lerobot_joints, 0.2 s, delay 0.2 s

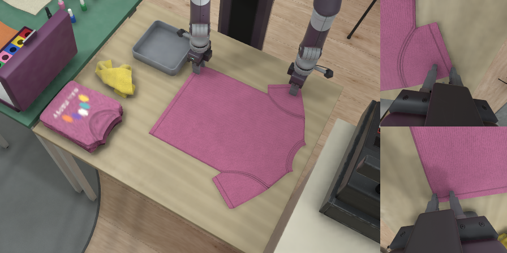R joints -23 65 23 89 3 4 -60, 390 -50 15, 0 0 -100, 98 -18 0, 29. L joints 24 54 42 83 -11 1 -113, 358 322 14, 0 0 -100, -99 17 0, 33. Torso joints 843. Base. Camera 1305 254 1300, -45 -17 -88, -35 94 0
{"right_j1.pos": -22.7, "right_j2.pos": 64.7, "right_j3.pos": 22.6, "right_j4.pos": 88.7, "right_j5.pos": 2.9, "right_j6.pos": 3.9, "right_j7.pos": -60.1, "right_grip.pos": 31, "left_j1.pos": 23.9, "left_j2.pos": 54.1, "left_j3.pos": 41.7, "left_j4.pos": 82.7, "left_j5.pos": -11.0, "left_j6.pos": 1.3, "left_j7.pos": -112.8, "left_grip.pos": 35, "t1.pos": 842.5, "forward.pos": 0.0, "left.pos": 0.0, "turn_left.pos": 0.0}

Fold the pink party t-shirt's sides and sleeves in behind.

{"right_j1.pos": -22.4, "right_j2.pos": 65.5, "right_j3.pos": 22.0, "right_j4.pos": 87.7, "right_j5.pos": 1.6, "right_j6.pos": 4.9, "right_j7.pos": -59.1, "right_grip.pos": 20, "left_j1.pos": 23.4, "left_j2.pos": 56.3, "left_j3.pos": 38.4, "left_j4.pos": 83.8, "left_j5.pos": -9.2, "left_j6.pos": 1.6, "left_j7.pos": -114.1, "left_grip.pos": 20, "t1.pos": 842.1, "forward.pos": 0.0, "left.pos": 0.0, "turn_left.pos": 0.0}
